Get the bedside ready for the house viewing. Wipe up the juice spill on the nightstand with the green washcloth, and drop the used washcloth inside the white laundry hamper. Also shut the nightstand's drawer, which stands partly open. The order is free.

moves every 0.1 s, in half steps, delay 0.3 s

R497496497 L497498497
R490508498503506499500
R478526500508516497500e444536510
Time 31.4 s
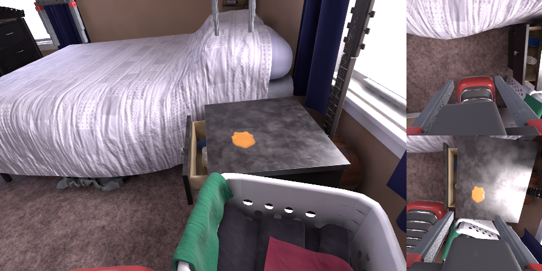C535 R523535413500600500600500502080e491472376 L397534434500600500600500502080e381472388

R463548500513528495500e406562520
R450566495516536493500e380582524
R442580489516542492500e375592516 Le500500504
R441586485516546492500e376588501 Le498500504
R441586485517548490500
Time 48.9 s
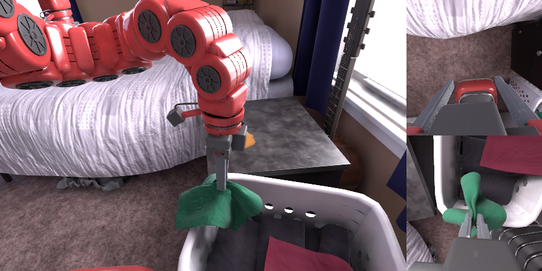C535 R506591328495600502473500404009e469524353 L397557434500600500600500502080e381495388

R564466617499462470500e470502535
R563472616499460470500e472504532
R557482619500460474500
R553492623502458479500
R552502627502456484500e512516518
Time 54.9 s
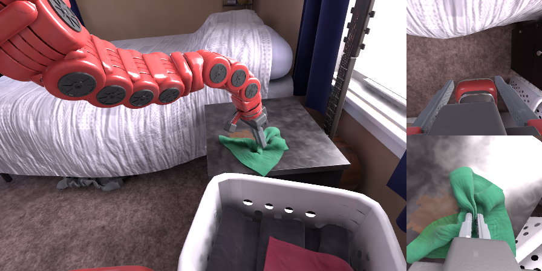C535 R542617393529594518551501414008e479542357 L397557434500600500600500502080e381494388

hold
hold
hold
hold
hold
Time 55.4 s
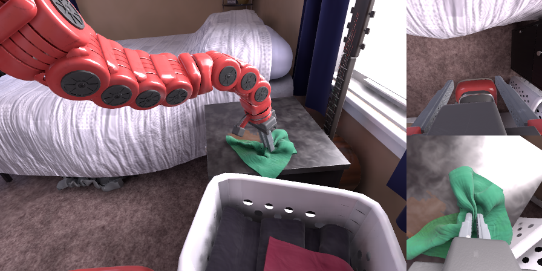C535 R547618388529594518551501414008e484541354 L397557434500600500600500502080e381494388

R500474500
R501448498498498499500
R501412498497498501500
R497388492496500505500
R495370476496502505500
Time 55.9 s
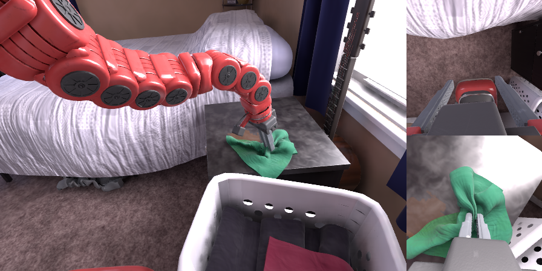C535 R547617388529594518551501414008e484541354 L397557434500600500600500502080e381494388

R487368458495504507500e492450520
R479378435495508507500
R473390413497512507500
R470404395497516507500e482462497
R470416384498518506500e483456499
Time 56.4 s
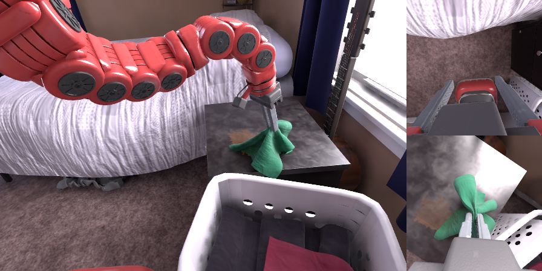C535 R547597385528595516550500414008e481535357 L397557434500600500600500502080e381494388

R471430376498518506500e488450504
R475440366496520505500e496448500
R478454359498522506500e504448495
R481468356498522506500e513448488
R490484351498524504500e520454478
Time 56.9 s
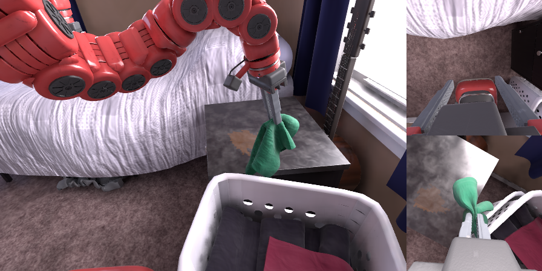C535 R542577363527596512541500409008e477527357 L397557434500600500600500502080e381494388

R491500352497522503500e526476463
R491524358497522501500e522500451
R487548374497522501500
R481572404
R477588434
